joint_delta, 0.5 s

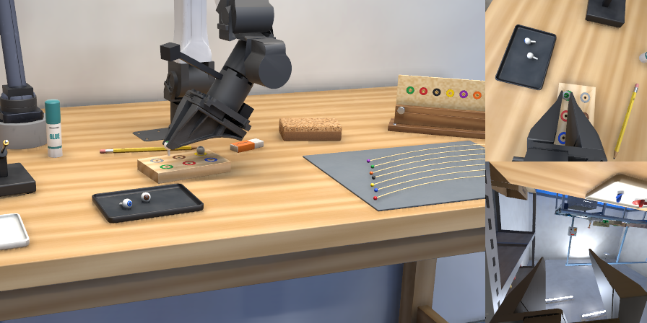R joints 0 -49 169 -20 86 -19, 356 -301 122, 98 8 -18, -13 94 -31, 75. L joints 1 -2 133 46 55 90, 301 163 62, 2 -57 -82, -100 1 -3, 13. Camera 1416 -319 421, -84 46 -31, 47 88 2

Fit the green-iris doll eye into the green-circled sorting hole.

L488510531467476501498
